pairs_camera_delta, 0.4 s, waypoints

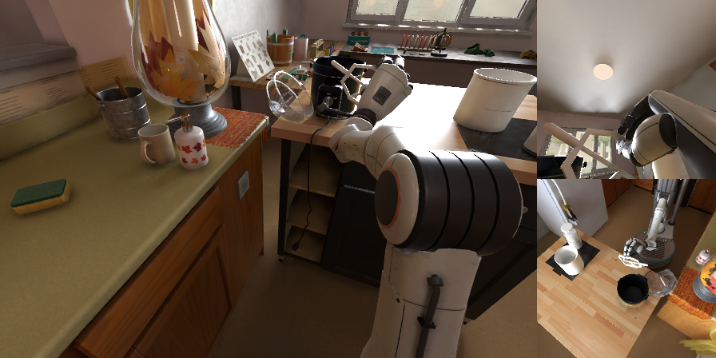R 345 -328 747, 35 -56 75, 46 -60 -66, 8, tips 21 50 176, 34 79 178, 8 79 178, -14 60 80, -31 59 72. Base. Head 0 38. Camera 1314, 0 -79 -62

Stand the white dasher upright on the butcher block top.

position x=+76 y=+42 z=-8 rotation rx=+9.0 ry=-14.3 rz=+20.1 grip=-8 thumb thumb_x=+1 thumb_y=+12 thumb_z=-4 index index_x=-1 index_y=-6 index_z=-2 middle middle_x=+0 middle_y=-6 middle_z=-3 ring ring_x=+0 ring_y=+0 ring_z=+0 little little_x=+1 little_y=+0 little_z=+0 | base forward=+0 left=+0 turn_left=+0.0
